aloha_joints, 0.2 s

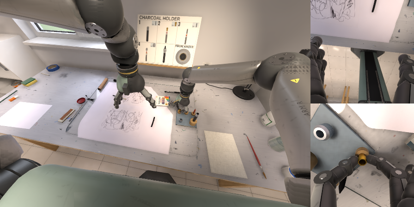R joints 101 13 -127 79 -58 17 111, 594 -109 44, 0 0 -100, 70 72 0, 11, tips 0 -15 144, 23 90 139, 0 13 146, -23 87 141. L joints 142 32 -112 128 -69 38 -86, 392 126 322, 0 0 -100, 0 -100 0, 126, tips 0 76 145, 23 -74 147, 0 -74 147, -23 -74 147. Torso joints 688. Base. Camera 131 11 650, 63 8 -77, 13 -99 0
[2.472, 0.564, -1.955, 2.231, -1.202, 0.665, -1.496, 1.00, 0.000, 0.076, 0.145, 0.023, -0.074, 0.147, 0.000, -0.074, 0.147, -0.023, -0.074, 0.147, 1.759, 0.229, -2.219, 1.379, -1.004, 0.288, 1.945, 0.09, 0.000, -0.015, 0.144, 0.023, 0.090, 0.139, 0.000, 0.013, 0.146, -0.023, 0.087, 0.141, 0.688, 0.000, 0.000, 0.000]

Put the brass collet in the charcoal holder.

[2.472, 0.564, -1.955, 2.231, -1.202, 0.665, -1.495, 1.00, 0.000, 0.076, 0.145, 0.023, -0.074, 0.147, 0.000, -0.074, 0.147, -0.023, -0.074, 0.147, 1.769, 0.230, -2.215, 1.383, -1.014, 0.295, 1.946, 0.00, 0.000, -0.006, 0.140, 0.023, 0.083, 0.142, 0.000, -0.002, 0.140, -0.023, 0.089, 0.140, 0.688, 0.000, 0.000, 0.000]
